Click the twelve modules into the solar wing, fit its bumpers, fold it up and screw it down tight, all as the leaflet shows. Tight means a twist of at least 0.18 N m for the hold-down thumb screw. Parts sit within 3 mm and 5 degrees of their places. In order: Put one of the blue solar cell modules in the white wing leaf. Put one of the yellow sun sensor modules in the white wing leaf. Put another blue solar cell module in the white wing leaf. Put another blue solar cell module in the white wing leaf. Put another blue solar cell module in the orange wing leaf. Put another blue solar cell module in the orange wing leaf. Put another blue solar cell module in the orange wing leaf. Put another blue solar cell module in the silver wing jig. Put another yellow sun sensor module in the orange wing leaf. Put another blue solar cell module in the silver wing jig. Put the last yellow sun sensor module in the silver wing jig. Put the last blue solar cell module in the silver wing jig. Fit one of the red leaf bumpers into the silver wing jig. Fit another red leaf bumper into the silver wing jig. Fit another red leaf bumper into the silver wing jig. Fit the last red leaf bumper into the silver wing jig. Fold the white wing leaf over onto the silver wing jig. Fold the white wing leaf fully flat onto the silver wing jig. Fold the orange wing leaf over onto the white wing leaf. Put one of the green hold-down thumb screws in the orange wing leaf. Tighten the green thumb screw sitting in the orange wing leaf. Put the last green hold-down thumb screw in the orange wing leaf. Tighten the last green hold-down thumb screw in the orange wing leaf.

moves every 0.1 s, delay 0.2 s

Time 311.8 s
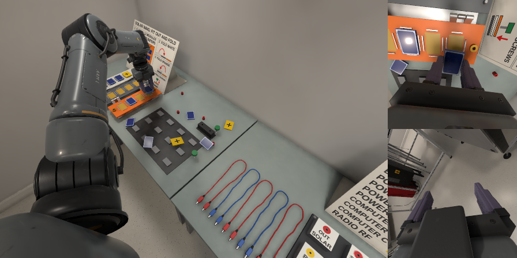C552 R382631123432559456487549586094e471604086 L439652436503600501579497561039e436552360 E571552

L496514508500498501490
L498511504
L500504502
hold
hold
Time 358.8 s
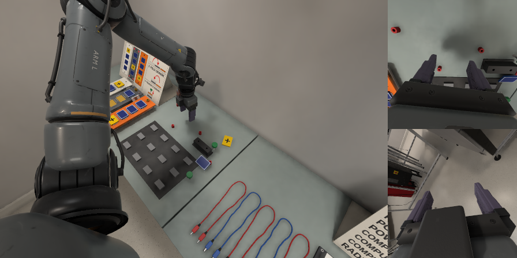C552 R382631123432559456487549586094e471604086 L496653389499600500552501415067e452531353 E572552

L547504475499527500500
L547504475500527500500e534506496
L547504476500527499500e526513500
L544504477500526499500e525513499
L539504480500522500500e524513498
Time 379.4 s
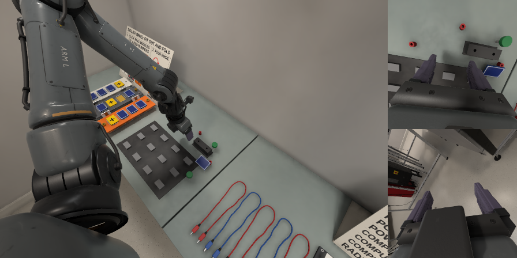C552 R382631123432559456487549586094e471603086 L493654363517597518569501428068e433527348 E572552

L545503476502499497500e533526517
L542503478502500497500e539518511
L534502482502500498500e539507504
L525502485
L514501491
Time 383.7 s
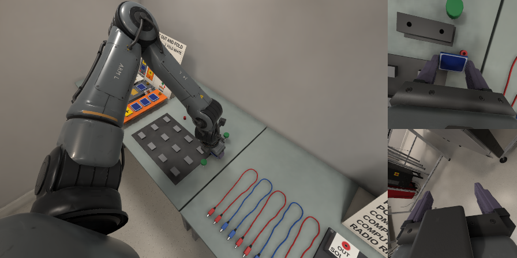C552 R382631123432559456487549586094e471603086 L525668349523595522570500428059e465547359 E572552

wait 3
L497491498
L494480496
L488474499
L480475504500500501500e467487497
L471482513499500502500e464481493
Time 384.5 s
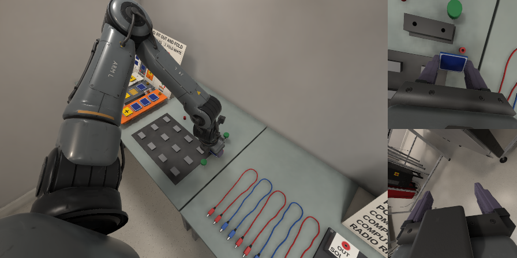C552 R382631122432559456487549586094e471603086 L524664348523595522569500428055e461545359 E571552

L463489522498500502500e462478489
L458492528498500502500
L456494529498500503500
L456496530498500503500
L456497530498500503500
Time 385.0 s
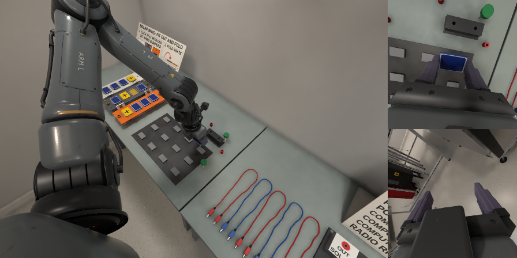C552 R382631122432559456487549586094e471603086 L504655359521596519569500428055e441535355 E571552

L456496530497500503500
L455496530497500503500
L456496530498500503500
L456496530498500503500
L457495530498500502500
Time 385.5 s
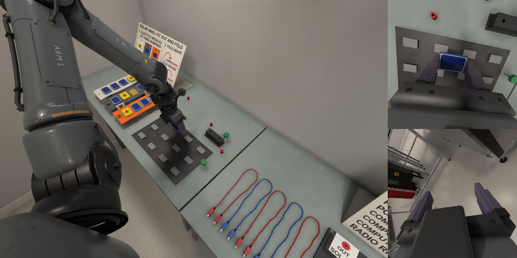C552 R382631122432559456487549586094e471603086 L480653375515598515569500428055e430524346 E571552

L456495530498500502500
L456496530498500503500
L456497530497500504500
L457498530497500504500
L457499530498500503500
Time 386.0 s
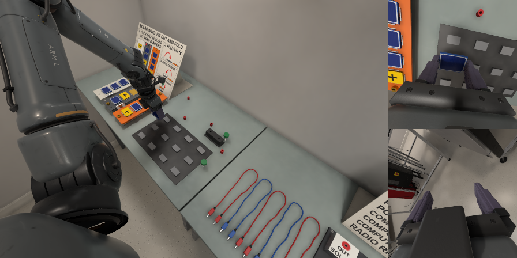C552 R382631122432559456487549586094e471603086 L456650391511599510569500428055e426521342 E572552

L456500530498500502500
L456500530498500502500
L456500530498500503500
L456500530498500503500
L457501530499500502500
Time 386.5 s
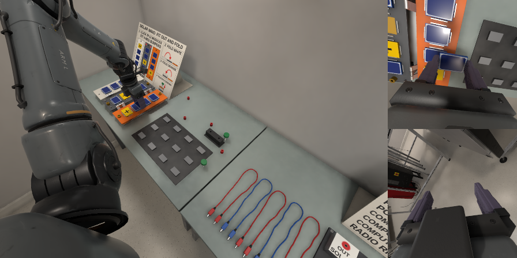C552 R382631123432559456487549586094e471604086 L432650408506600505569500427055e426526345 E572552

L457501530499500502500
L457501529498500502500
L460502527498500502500
L468501522499500502500
L478501516500500502500
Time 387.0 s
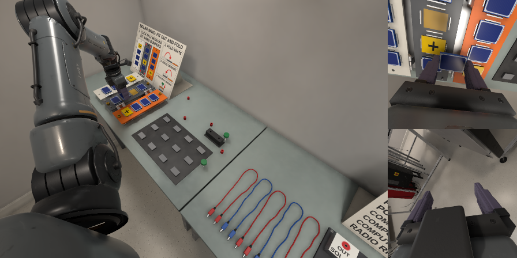C552 R382631123432559456487549586094e471604086 L408651424502600501569499427055e425540353 E572552

L488500509
hold
hold
L500500500
B501500500
B508504500
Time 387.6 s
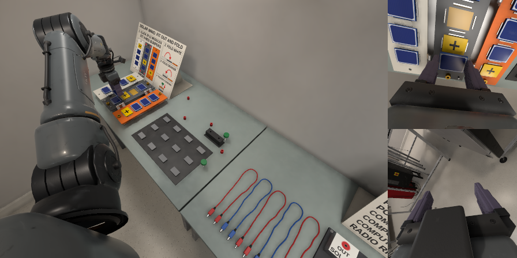C552 R382631123432559456487549586094e471604086 L400651430500600500569500427055e424549356 E572552

B521510500
B533516499
B538518499
B534516499
B523510500
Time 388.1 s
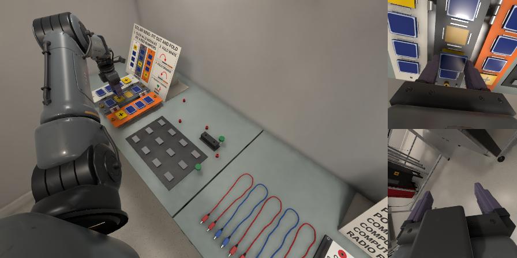C552 R382631123432559456487549586094e469604085 L400651430500600501569501427055e422549354 E572552

hold
hold
hold
hold
hold
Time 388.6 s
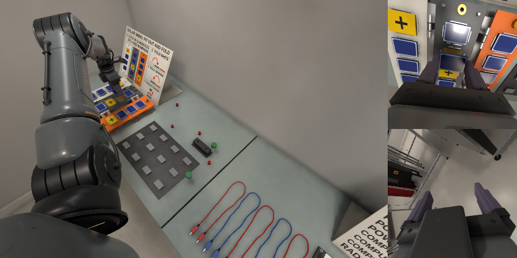C552 R382631122432559456487549586094e471603086 L400651430500600500569501427055e424549356 E571552

hold
hold
L499500499500500500490
L500500500500500500490
L501500501500500500490
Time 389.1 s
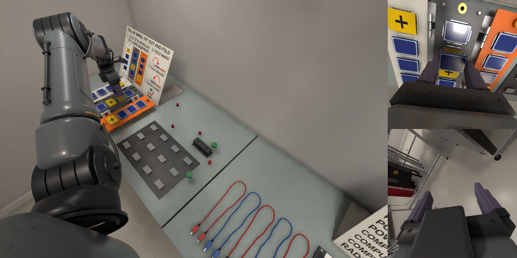C552 R382631123432559456487549586094e471603086 L400651430500600501569501427055e424549356 E571552

hold
hold
hold
hold
L500506500
L499513500
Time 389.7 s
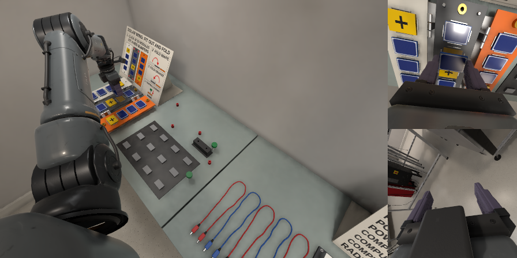C552 R382631123432559456487549586094e471604086 L400651430500600501569501427055e424549356 E572552

L499517499499501500500
L499517499
L499514500
L500511500
L500509500
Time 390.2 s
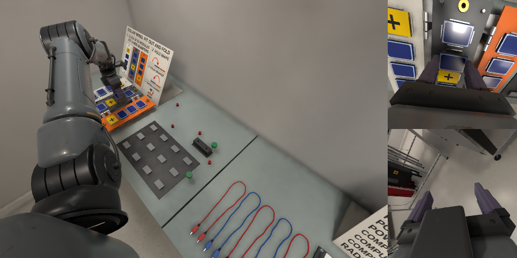C552 R382631122432559456487549586094e471603086 L400657430500600499568500427055e424554357 E572552

L500508500
L500508500
L500511499
L500512499500500501500
L500512500
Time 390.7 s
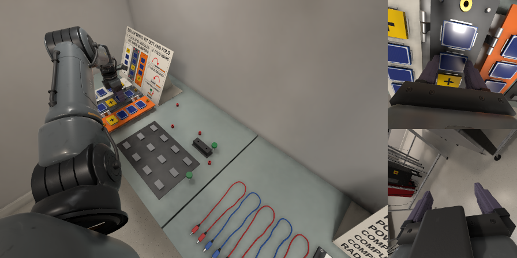C552 R382631123432559456487549586094e471604086 L399661430500600499568500427055e424557358 E572552

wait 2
L500509500
L500506500
L500504500
L500502500
hold
L499501500
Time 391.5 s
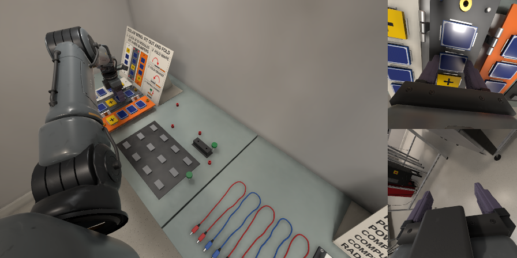C552 R382631123432559456487549586094e471604086 L400661430499600499568500427055e424557358 E572552

hold
hold
L500501500500500500510
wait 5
L500497500
L500487500
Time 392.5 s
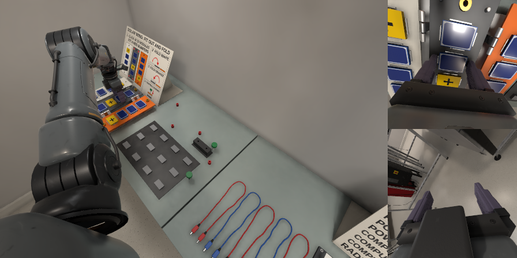C552 R382631122432559456487549586094e471604086 L400661430499600499568500427065e424558358 E571552

L505479499501500500460
L516477495
L529482489
L540489485
L546495483
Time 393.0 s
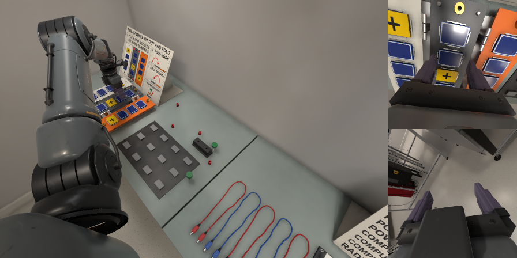C552 R382631123432559456487549586094e471604086 L403654429499600500568500427064e425549356 E572552

L548498482
L548499482
L548499482
L548499482
L549499484
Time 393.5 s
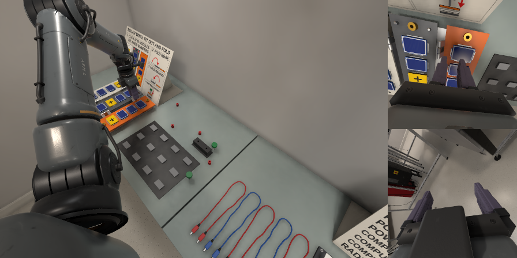C552 R382631123432559456487549586094e471604086 L424651421499600500568501427025e432535353 E572552

L549500487
L551500493
L550501502
L547503514
L542504523
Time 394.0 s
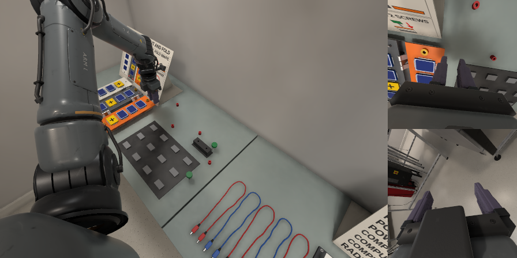C552 R382631123432559456487549586094e471604086 L454650412499600500568500427025e439531352 E572552

L536505528
L527509525
L516514516
L507514508
L502508503
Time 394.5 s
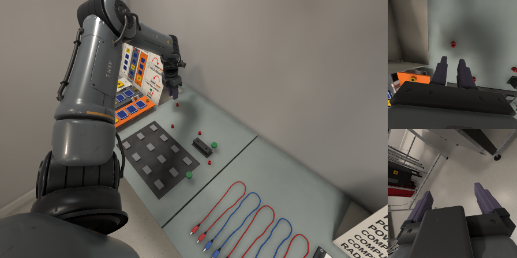C552 R382631123432559456487549586094e471604086 L475653423499600499568500427025e453542359 E572552

hold
hold
hold
L501508500
L501516501501499499500
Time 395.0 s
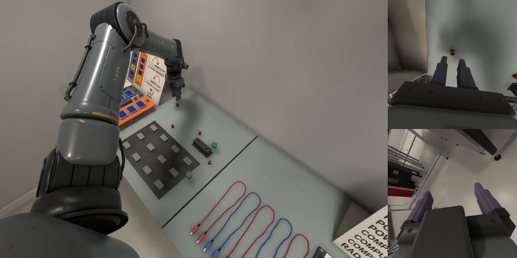C552 R382631123432559456487549586094e471604086 L477657426499600500568500427025e456546360 E572552

L500519501
L501518501
L501516501
L500515501
L500512501
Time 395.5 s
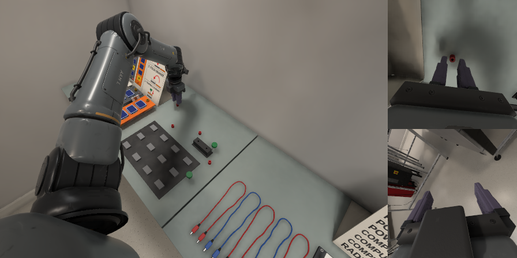C552 R382631122432559456487549586094e471603086 L478664426500600500569500427025e456551362 E572552

L500509500
L500505500
hold
L500500500
L500500500500500500475
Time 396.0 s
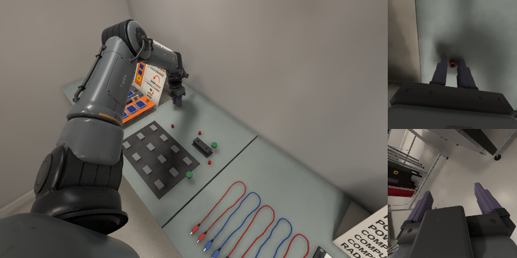C552 R382631123432559456487549586094e471604086 L478670426500600501569500427025e457556363 E571552

hold
hold
hold
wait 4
L500489500
L500478500
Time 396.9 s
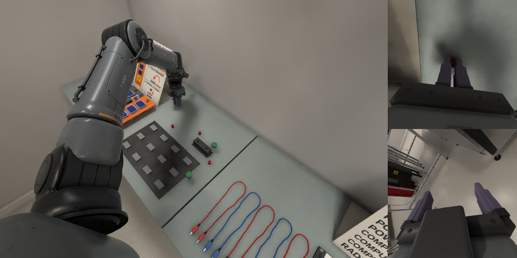C552 R382631123432559456487549586094e471604086 L478670426500600501569500427012e457556363 E572552

L501470500
L499468498
L491470491499503501500
L482476483499506501500
L471484474500509500500
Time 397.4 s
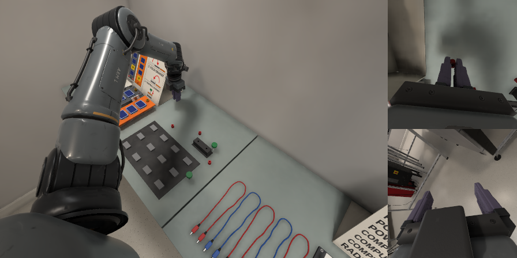C552 R382631123432559456487549586094e471603086 L478660426501600501569500427012e455547360 E572552

L462492471500512500500
L454497483499513500500
L451499500499514500500
L453499516500513500500
L456500527500511500500
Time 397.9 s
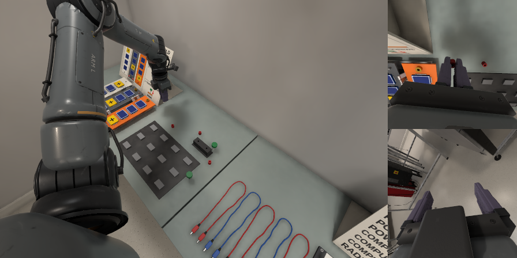C552 R382631122432559456487549586094e471603086 L461650415500600501554500416012e442533354 E572552

L458501532500510500500
L460502534500510500500
L462502534501509501500
L465502532501509501500
L472502525501507500500
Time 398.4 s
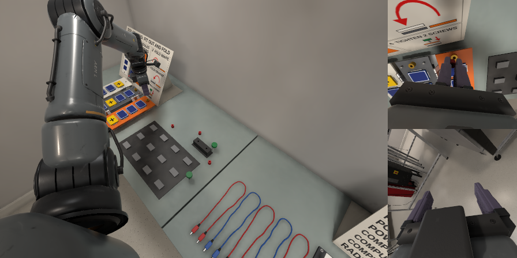C552 R382631122432559456487549586094e471604086 L439650427501600500536500407012e439541357 E571552

L481503517500505500500
L491502509500503500500
L498501503
hold
hold
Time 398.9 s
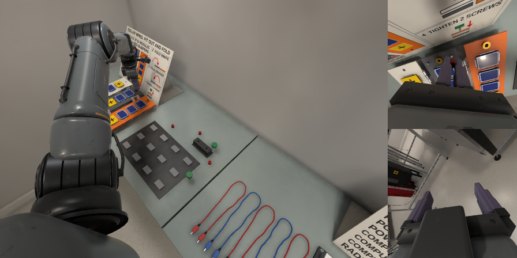C552 R382631123432559456487549586094e471604086 L423652440500600500524500403012e437555361 E572552

L500507500
L500513500
L500514500
L500511501
L500509500
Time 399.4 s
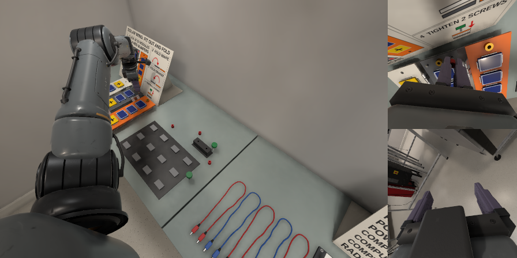C552 R382631123432559456487549586094e471604086 L423655440500600500523500403012e437558361 E572552

L500507500
L500506500
L500505500
L500503500
hold
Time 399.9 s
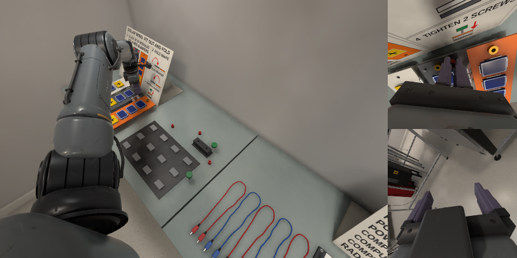C552 R382631123432559456487549586094e471604086 L423659440500600500523500403012e437561362 E572552

hold
L500500500500500501511
hold
L500500500500500500500
hold
hold
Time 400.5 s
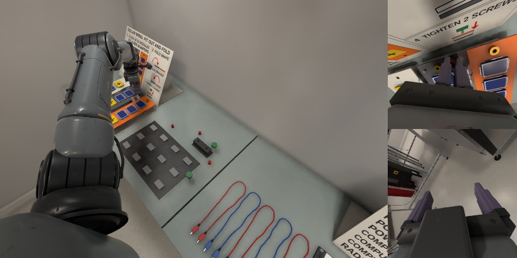C552 R382631123432559456487549586094e471604086 L423660440499600500523500403012e437562362 E572552

hold
L500498500
L501490500
L503482498500499500500
L509480491500492500503
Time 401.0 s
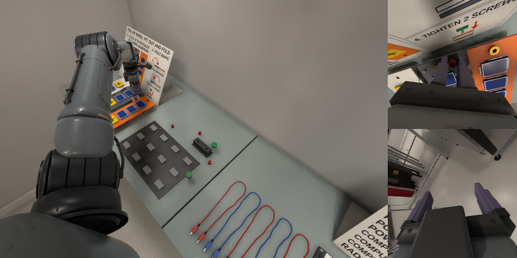C552 R382631123432559456487549586094e471604086 L423660440500600500523500403023e437561362 E572552

L517483482500483500500
L526489472500477500500
L531495466500473500500
L533498464500471500500
L533498465499470500500
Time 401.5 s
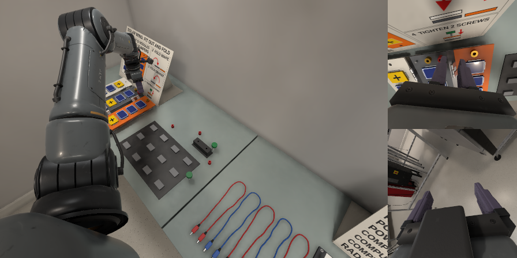C552 R382631123432559456487549586094e471603086 L431651433500600501544501410026e437546358 E572552

L531499466499471500500
L531501468500471500500
L531503467500470500500
L532504466499470499500
L532506465499470500500
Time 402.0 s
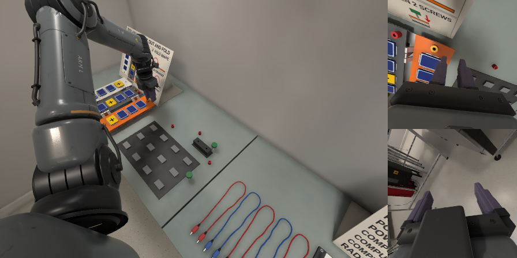C552 R382631123432559456487549586094e471603086 L448651414499600501585501448026e432534352 E571552

L533508465500471500500
L533509466500472500500
L531509468500475500500
L524508474500480500500
L516506483499486500500
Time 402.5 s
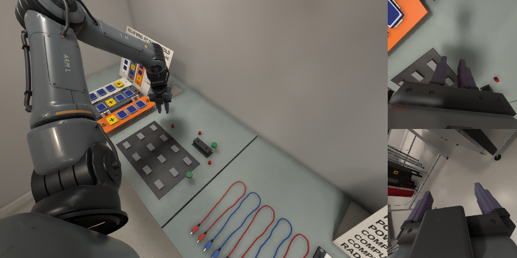C552 R382631122432559456487549586094e471603086 L466654395500600501600500501026e427535351 E572552

L508503492499493500500
hold
hold
hold
L500508500500500499500
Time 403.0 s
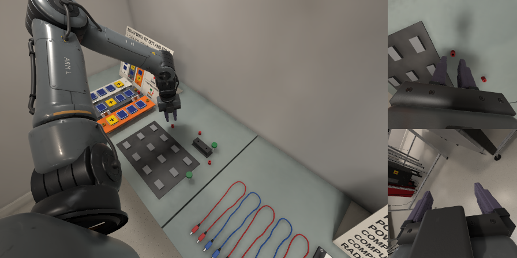C552 R382631123432559456487549586094e471604086 L474657387499600500597501523026e427539353 E572552

L500516500
L500519500
L501518500
L500517500
L500515500
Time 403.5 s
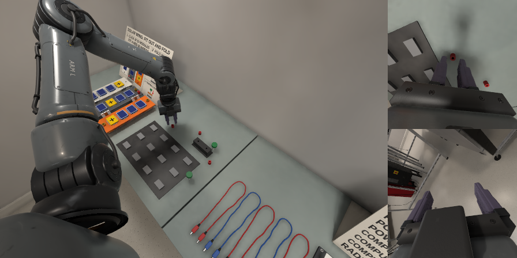C552 R382631123432559456487549586094e471604086 L474663387500600500597500523026e427543355 E572552

L500512500
L500509500
hold
hold
L500500500500500500474
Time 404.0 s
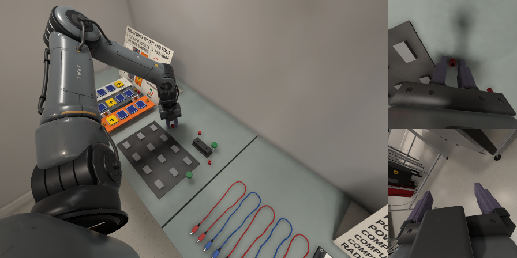C552 R382631123432559456487549586094e471604086 L474670387500600500597500523026e428548357 E572552

hold
hold
hold
hold
hold
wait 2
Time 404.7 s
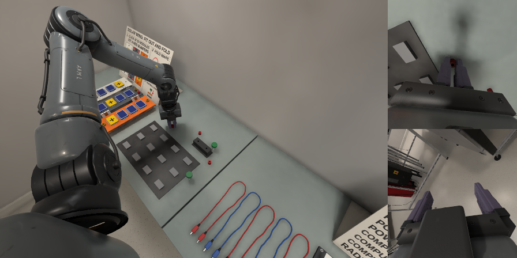C552 R382631123432559456487549586094e471604086 L474670387500600500597500523013e428548357 E572552

L500490500
L499480501
L496474504500498500500
L491473506500494500500
L481475512500485500500
L473480518499476500500
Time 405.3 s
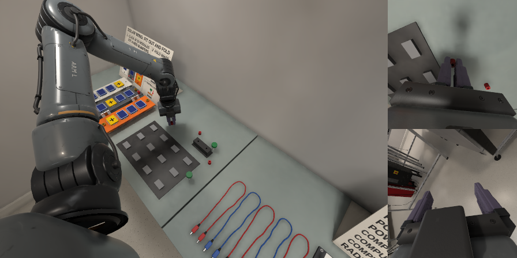C552 R382631123432559456487549586094e471604086 L473664387500600500597500523012e427543355 E572552

L471486520499471500500
L472490520500471500500
L473494519500471500500
L472495519500470500500
L469496521500470501500
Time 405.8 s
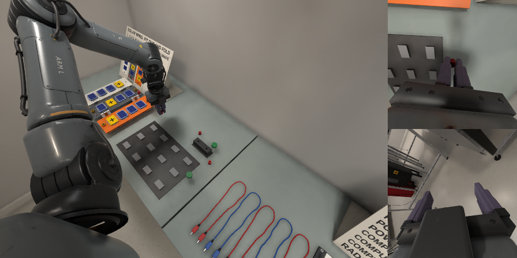C552 R382631123432559456487549586094e471603086 L460653397501600500578500562012e422537350 E572552

L466497523500470501500
L462498526500470500500
L460498528500471500500
L458499528500473500500
L458500529501474501500
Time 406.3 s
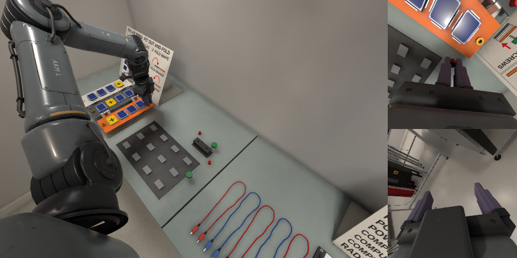C552 R382631122432559456487549586094e471603086 L442651409500600500531500595012e418539349 E572552

L458501529501475501500
L458501529500475500500
L460501528500473500500
L462501526500472501500
L468501522501475501500
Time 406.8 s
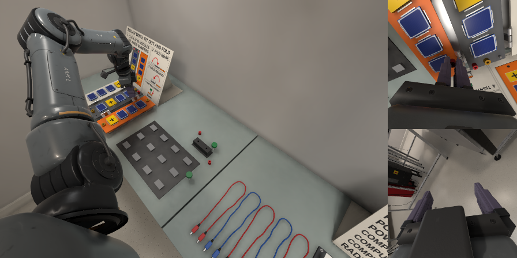C552 R382631123432559456487549586094e471604086 L419651425501600500482501598012e419549354 E571552

L474501519501479500500
L477501517501482500500
L479502514500484501500
L483501512500488501500
L490500507500494500500
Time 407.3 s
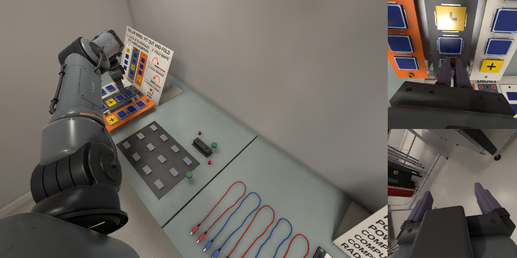C552 R382631123432559456487549586094e471604086 L402651436501600500441500581012e427567360 E572552

hold
hold
hold
B501501500
B510505500
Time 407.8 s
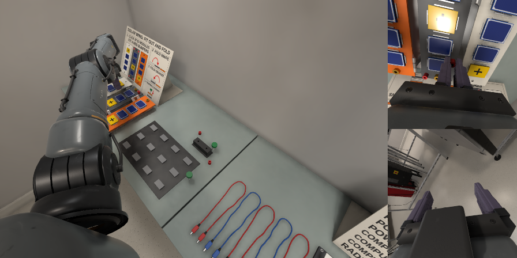C552 R382631123432559456487549586094e471604086 L398651439500600500432500573012e428573361 E572552

L500500500500499500500 B524511500
B535516500
B539518500
B533515500
B520509500
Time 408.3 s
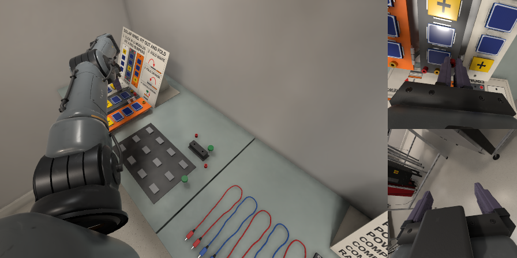C552 R382631122432559456487549586094e471604086 L397652439500600500432500573012e428574361 E572552

hold
hold
hold
hold
hold
